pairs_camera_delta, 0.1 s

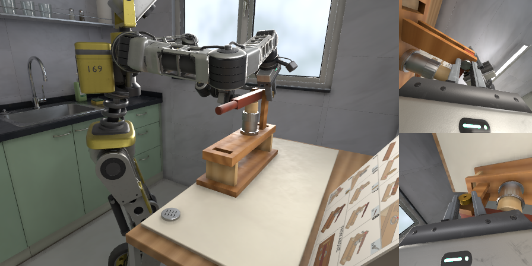R 262 -141 931, 27 70 66, -48 70 -54, 29. L 192 -153 975, 84 18 -51, 17 -98 -6, 23. Camera 421, 1 -95 -31

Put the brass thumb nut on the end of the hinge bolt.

R: position x=+0 y=-1 z=+0 rotation rx=+0.0 ry=+0.1 rz=-0.1 grip=-28 | L: position x=+0 y=-1 z=+0 rotation rx=+2.1 ry=+0.4 rz=-1.3 grip=+15
